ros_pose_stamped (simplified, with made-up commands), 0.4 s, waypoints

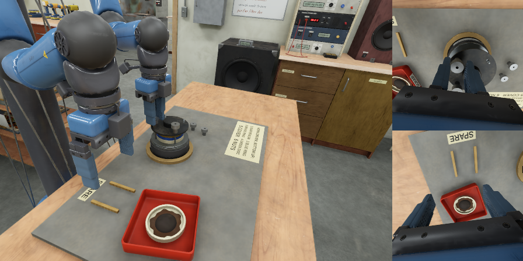R 451 -386 1005, 0 0 -100, 16 99 0, 94. L 457 -152 987, 0 0 -100, 33 94 0, 30. Base. Camera 655 -673 1287, -12 84 -52, 98 18 7
right_pose: {position: {x: 0.4506, y: -0.3857, z: 1.0046}, orientation: {x: -0.078, y: -0.997, z: -0.001, w: 0.000}}
right_gripper: {position: 0.0940}
left_pose: {position: {x: 0.4566, y: -0.1519, z: 0.9872}, orientation: {x: -0.169, y: -0.986, z: -0.002, w: 0.000}}
left_gripper: {position: 0.0298}
base: {forward: 0.0000, left: 0.0000, turn_left: 0.000}

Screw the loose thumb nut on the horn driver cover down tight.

right_pose: {position: {x: 0.4505, y: -0.3858, z: 1.0048}, orientation: {x: -0.078, y: -0.997, z: -0.001, w: -0.001}}
left_pose: {position: {x: 0.4566, y: -0.1530, z: 0.9875}, orientation: {x: 0.297, y: -0.955, z: -0.001, w: -0.002}}
base: {forward: -0.0001, left: 0.0000, turn_left: 0.000}
